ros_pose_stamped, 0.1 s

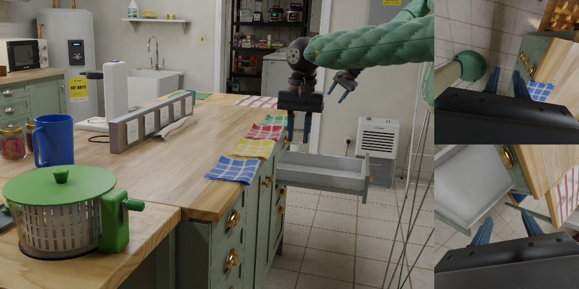R 512 -575 1035, 46 -20 -87, 81 -30 50, 61. L 509 574 1111, 0 0 -100, 100 0 0, 28. Base. Camera 348 1647 1400, 32 -90 -28, -94 -34 2
right_pose: {position: {x: 0.5118, y: -0.5754, z: 1.0346}, orientation: {x: 0.794, y: 0.550, z: 0.138, w: 0.220}}
right_gripper: {position: 0.0607}
left_pose: {position: {x: 0.5088, y: 0.5737, z: 1.1106}, orientation: {x: -0.706, y: -0.708, z: 0.001, w: 0.000}}
left_gripper: {position: 0.0284}
base: {forward: 0.0000, left: 0.0000, turn_left: 0.000}

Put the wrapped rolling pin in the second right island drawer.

right_pose: {position: {x: 0.5162, y: -0.5752, z: 1.0325}, orientation: {x: 0.803, y: 0.538, z: 0.140, w: 0.214}}
left_pose: {position: {x: 0.5090, y: 0.5739, z: 1.1104}, orientation: {x: -0.706, y: -0.708, z: 0.001, w: 0.001}}
base: {forward: 0.0000, left: 0.0001, turn_left: 0.000}
